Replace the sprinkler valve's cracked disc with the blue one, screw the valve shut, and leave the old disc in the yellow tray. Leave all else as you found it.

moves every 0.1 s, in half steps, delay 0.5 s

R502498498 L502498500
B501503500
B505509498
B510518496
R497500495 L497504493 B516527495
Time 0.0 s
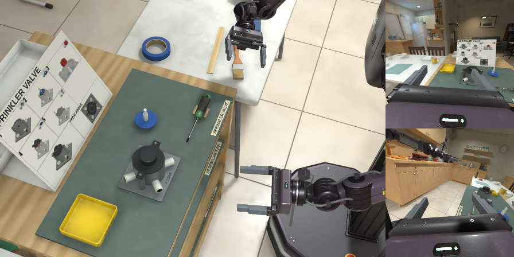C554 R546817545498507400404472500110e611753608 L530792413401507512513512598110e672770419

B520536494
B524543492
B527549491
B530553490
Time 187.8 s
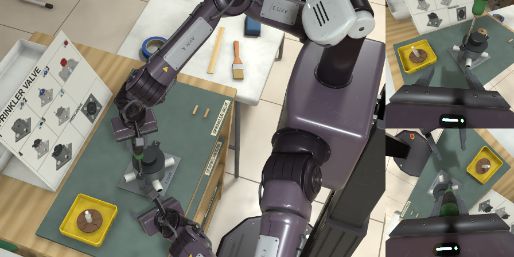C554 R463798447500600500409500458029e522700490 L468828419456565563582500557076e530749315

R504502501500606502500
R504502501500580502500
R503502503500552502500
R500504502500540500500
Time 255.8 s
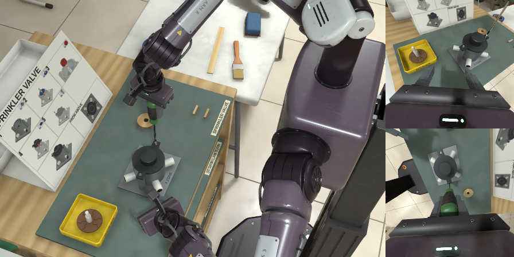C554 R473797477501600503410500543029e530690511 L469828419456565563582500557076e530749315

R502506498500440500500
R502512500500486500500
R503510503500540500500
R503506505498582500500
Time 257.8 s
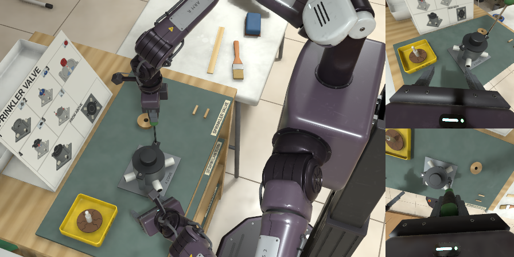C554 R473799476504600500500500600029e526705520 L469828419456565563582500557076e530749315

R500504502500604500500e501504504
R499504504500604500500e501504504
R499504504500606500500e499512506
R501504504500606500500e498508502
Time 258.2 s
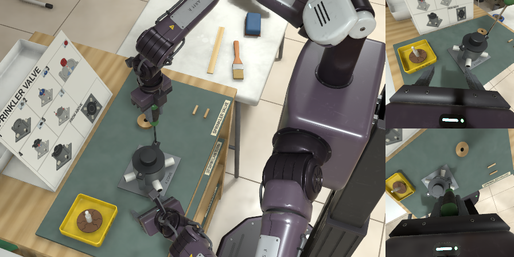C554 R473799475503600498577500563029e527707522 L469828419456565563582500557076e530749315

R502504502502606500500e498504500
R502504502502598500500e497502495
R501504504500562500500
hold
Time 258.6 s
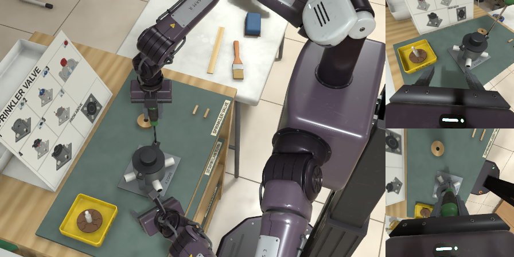C554 R472799475500600496600499491029e527707523 L469828419456565563582500557076e530749315

hold
hold
R503496503
R504488501502494500500e501488494
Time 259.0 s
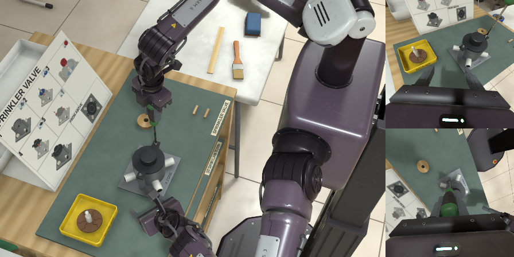C554 R472799475498600497569499427029e527708524 L469828419456565563582500557076e530749315

R504486499502458500500e503478488
R506492499500418502500e503476488
R508498500500400502500e501478486
R506498501500398500500e500478482
R503498503500398500500
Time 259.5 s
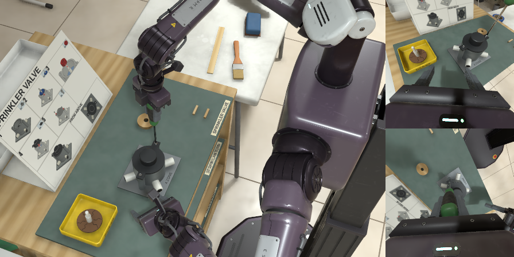C554 R472799475498600497565499424029e528708524 L469828419456565563582500557076e530749315

R505498503500398502500e501472476
R508498502500396502500
R504496501500396500500
R503498503500398500500
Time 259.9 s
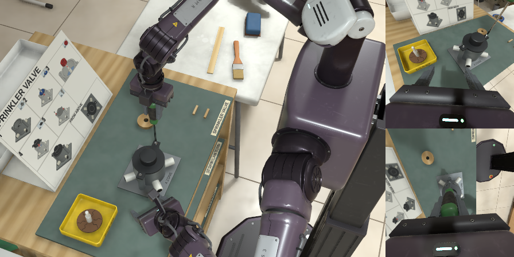C554 R472797475499600497594500467029e529703522 L469828419456565563582500557076e530749315

R505498505500398502500e503474468
R505498505500396502500e504480474
R502498502500396500500e498492481
R503498503500398500500e494500489
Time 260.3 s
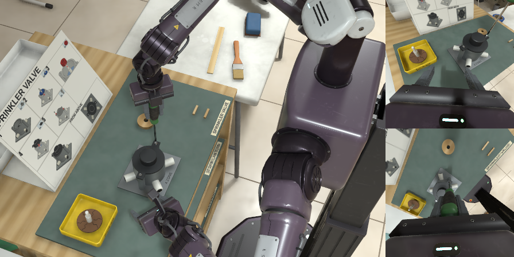C554 R473797475502600497590500543029e529697518 L468828419456565563582500557076e530749315

R505498505500398502500e495504495
R505500505500396502500e498500491
R502498502500396500500e498498489
R500496502500398500500e495502493
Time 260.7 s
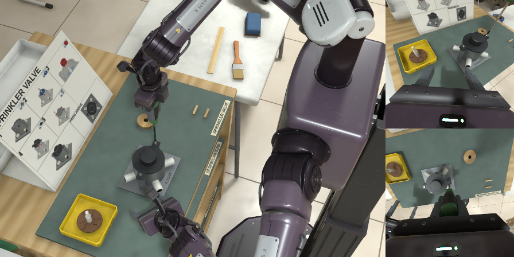C554 R473797476503600499534500594029e530692512 L469828419456565563582500557076e530749315

R500498502500398500500e497506497
R502500502500396500500e498504498
R500498502500396500500e498500498
R500496500500396500500e498500500
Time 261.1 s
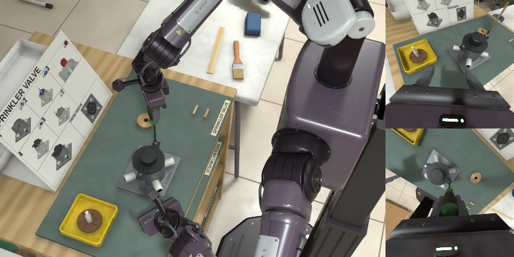C554 R473797477503600501457500590029e530691511 L468828419456565563582500557076e530749315

R500498500500396500500
R502500500500398500500
R502500498500404500500
R502506502498440500500
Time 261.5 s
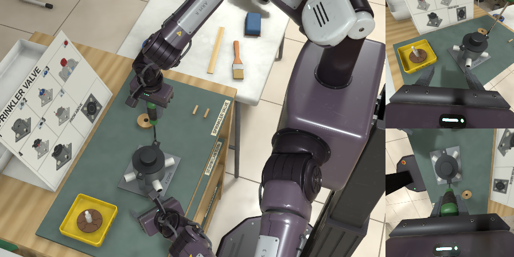C554 R473797477501600503406500534029e530691511 L469828419456565563582500557076e530749315

R501514504498486500500
R502510502500542500500
R503504503500584500500
R507504504500600502500
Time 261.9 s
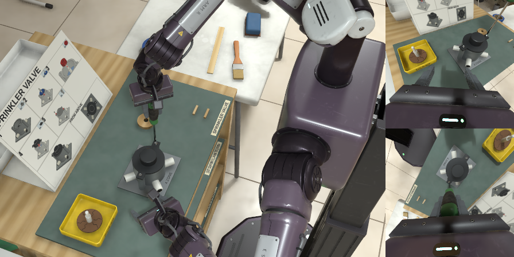C554 R472797477499600503410500457029e531688509 L469828419456565563582500557076e530749315

R508504502500604502500
R504504501500606500500
R504504501500606500500
R506504501500606502500
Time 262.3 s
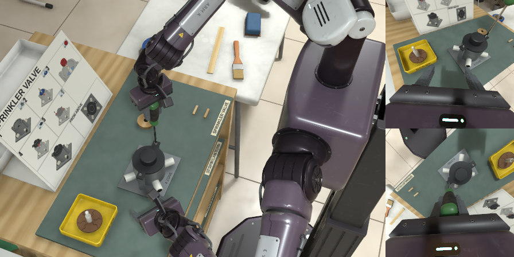C554 R472799477498600502420500440029e531689508 L469828419456565563582500557076e530749315

R506504501500606502500
R504504501500606502500
R504504501500606502500e493528513
R504504501500606502500
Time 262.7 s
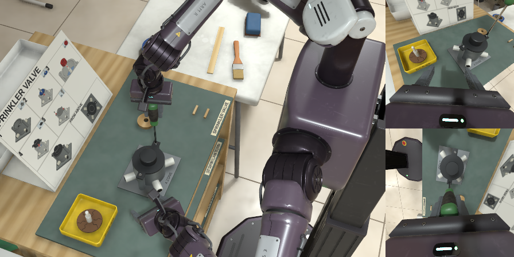C554 R473799477501600503402500519029e529694513 L469828419456565563582500557076e530749315

R502504500500606500500
R500504500500606500500e496524511
R500504500500606500500e499510506
R502504498502606502500
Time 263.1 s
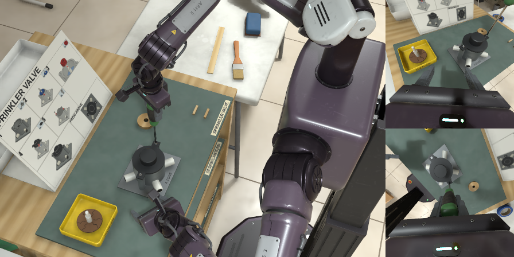C554 R473799476503600502444500583029e527701517 L469828419456565563582500557076e530749315

R504504501502606502500e502506509
R503504503500606502500
R500504502500606500500e500504502
R498504502500604498500
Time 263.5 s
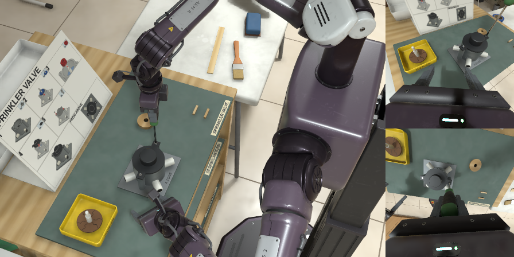C554 R473799476504600499510500600029e526706520 L469828419456565563582500557076e530749315

R500504500502604500500e498506500
R500504500502606500500e500504502
R499504504500606500500e499508504
R499504504500606500500e501504504
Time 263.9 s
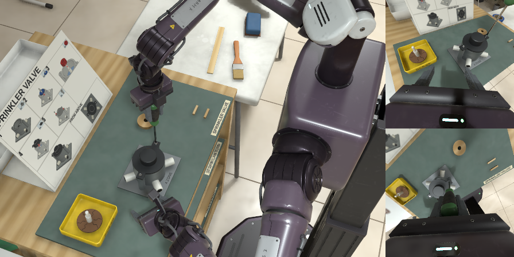C554 R473799475502600497583500555029e527707523 L469828419456565563582500557076e530749315

R501502504500598500500
R505496505500562502500
R505488503500516502500
R503486503500462500500
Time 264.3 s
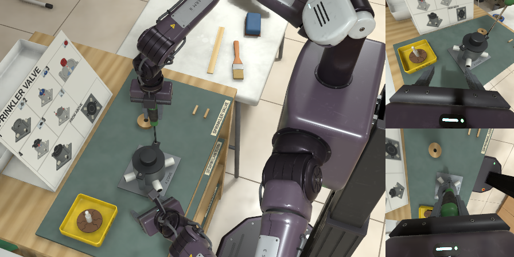C554 R472799475500600497598499481029e527708523 L469828419456565563582500557076e530749315

R505492497502418500500
R505498495502400500500
R504498501500398500500
R503498503500398500500
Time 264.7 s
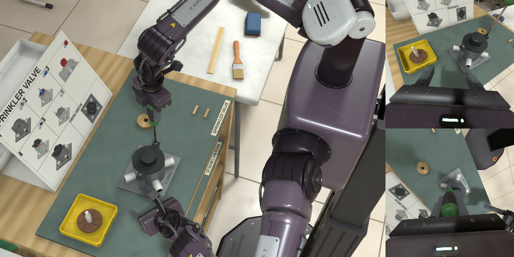C554 R472799475498600497567499425029e528709525 L468828419456565563582500557076e530749315

R507498504500398502500e502474482
R508498502500396502500e503470478
R506498501500396500500e501474476
R505498503500396500500
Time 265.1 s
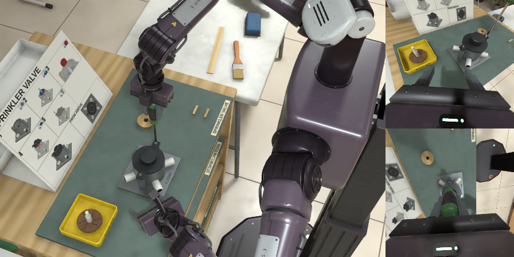C554 R472798475499600497594500466029e528706523 L469828419456565563582500557076e530749315

R503498503500396500500
R505498503500398502500e502472470
R505498503500398502500
R503496505500396500500
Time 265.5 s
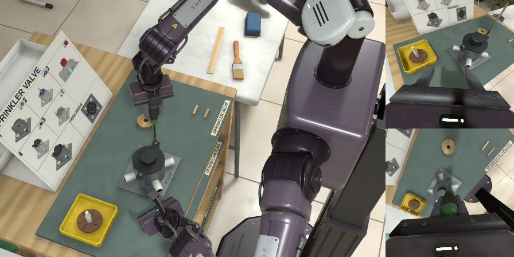C554 R473798475502600497591500542029e529700520 L468828419456565563582500557076e530749315

R501498504500396500500e498490479
R499498506498398500500e497502493
R502498502500398500500e497504497
R503498505500396502500
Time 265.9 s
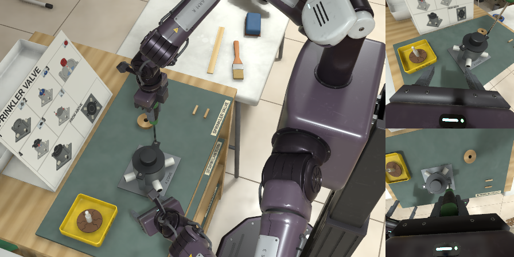C554 R473798476503600499534500594029e529694514 L468828419456565563582500557076e530749315

R502498500500396500500e499498494
R502498500500396500500e496506499
R500500502500398500500e498504502
R498498502500398500500e500502500
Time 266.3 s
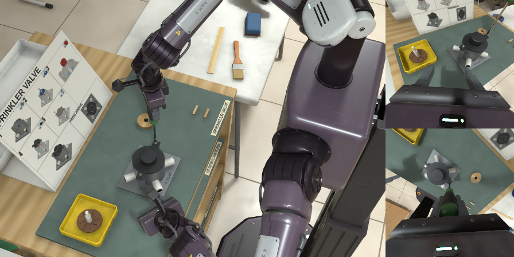C554 R473797476503600501458500591029e530691511 L469828419456565563582500557076e530749315

R500498502500396500500e500502500
R502498500500396500500
R502498500500404500500e504488491
R504498499500440500500
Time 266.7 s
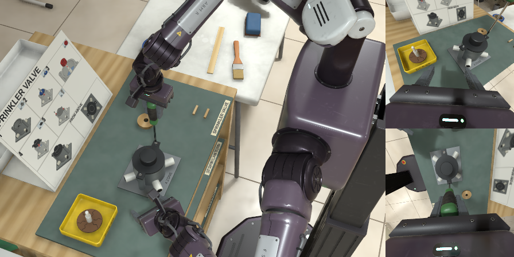C554 R473797476501600503406500534029e530691510 L469828419456565563582500557076e530749315

hold
hold
R502498502
R502500502
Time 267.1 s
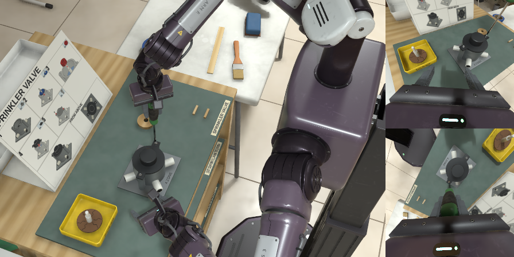C554 R472798477498600503410500457029e531690510 L468828419456565563582500557076e530749315

R504508501
R504514501500506500500
R504510501500542500500
R505504503500582502500
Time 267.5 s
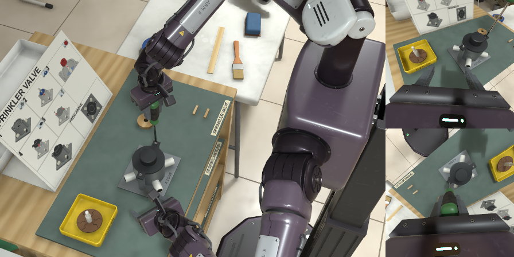C554 R472797476498600502424500435029e531688510 L469828419456565563582500557076e530749315

R505504503500600502500
R503504505498604500500
R503504505498604500500
R506504501500606502500
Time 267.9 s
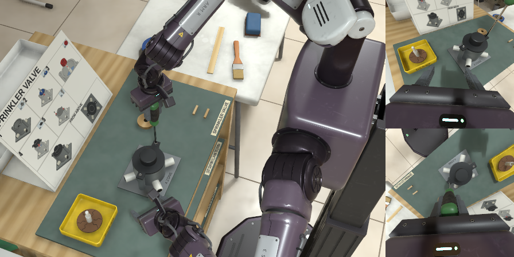C554 R472799476498600502423500437029e530690510 L469828419456565563582500557076e530749315

R506504499502606502500
R506504501500604502500
R502504500500604500500
R502504500500606500500e494528511
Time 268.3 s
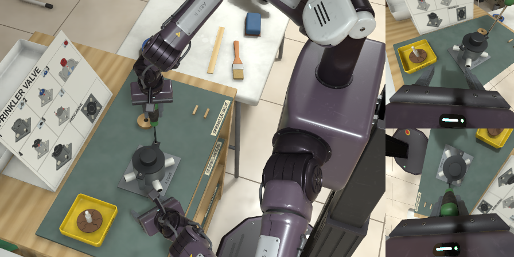C554 R472799477500600503400500500029e529695513 L469828419456565563582500557076e530749315

R504504501500606502500
R504504501500604502500e500514510
R504504501500604502500
R500504498502606500500e499506504
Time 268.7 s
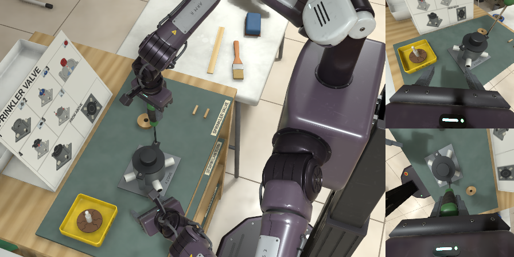C554 R473799476502600502429500570029e527701518 L469828419456565563582500557076e530749315

R502504500500606500500e498506502
R500504502500604500500e500502502
R500504500502604500500
R500504500502604500500e499510504
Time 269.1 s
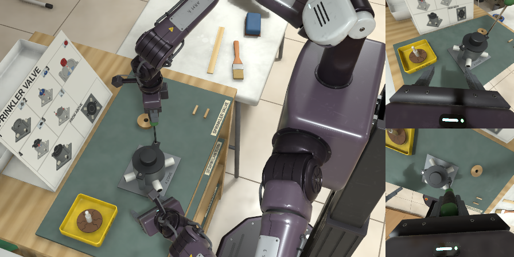C554 R473799476504600500500500600029e527706520 L469828419456565563582500557076e530749315

R499504504500604500500e501506504
R499504504500606500500e501508506
R500504502502606500500e499506504
R502504502502604500500e500504502
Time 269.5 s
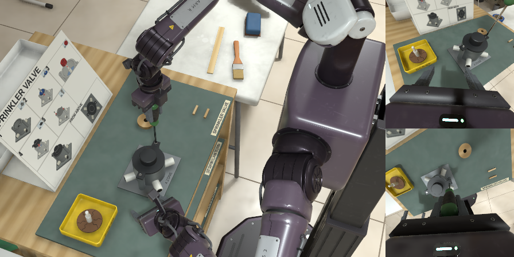C554 R473799475503600497571500571029e527707522 L469828419456565563582500557076e530749315

R502504502502604500500e500502500
R502502502502598500500
R501496504500562500500
R502488502500516500500
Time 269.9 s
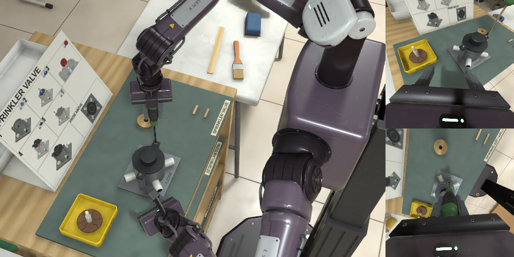C554 R473799475501600496599499510029e527708523 L469828419456565563582500557076e530749315

R505486503500460502500
R508492500500418502500
R506496499500400500500
R504498501500398500500
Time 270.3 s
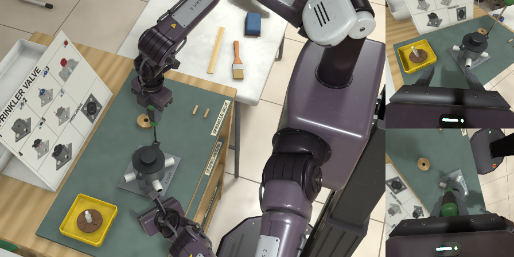C554 R472799475498600497572500431029e527709524 L469828419456565563582500557076e530749315

R506498501500398502500
R505498503500396502500e501472478
R503498503500396500500
R504498501500398500500
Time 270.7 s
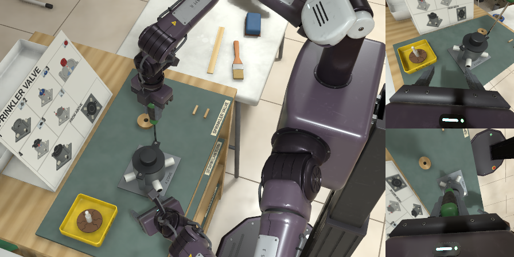C554 R472798476498600497581500441029e528707524 L468828419456565563582500557076e530749315

R506498501500398502500
R505498503500396502500e502470472
R505498505500396502500
R503498503500398500500
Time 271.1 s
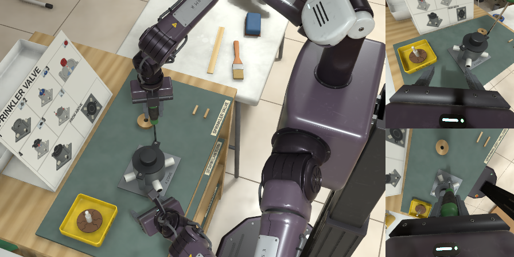C554 R473798476501600496597500524029e528702521 L468828419456565563582500557076e530749315

R503498503500398500500
R503498505500396502500e499492484
R503498505500396502500e497500493
R502498502500398500500e497502493
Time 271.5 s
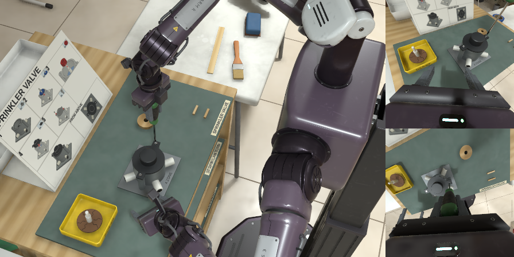C554 R473798476503600498551500586029e529696516 L468828419456565563582500557076e530749315

R502498502500398500500e498500491
R500498502500396500500e499500494
R500498502500396500500e498504500
R500498502500398500500
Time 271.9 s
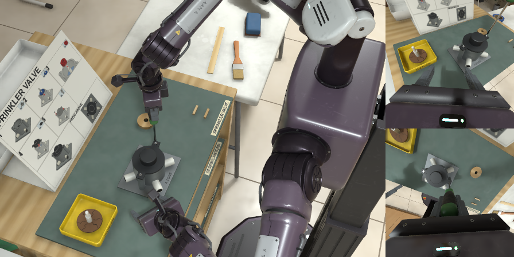C554 R473798476503600501476500597029e530691511 L468828419456565563582500557076e530749315

R502498500500398500500e500500500
R500498500500396500500
R502500500500396500500e504490491
R502500500500404500500
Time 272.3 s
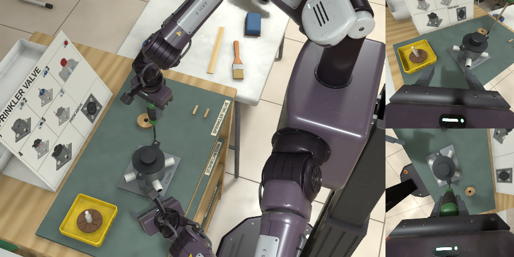C554 R473798477502600503414500551029e530691510 L469828419456565563582500557076e530749315

R502506502498440500500
R501512504498486500500
R506510501500542502500
R503504503500584500500
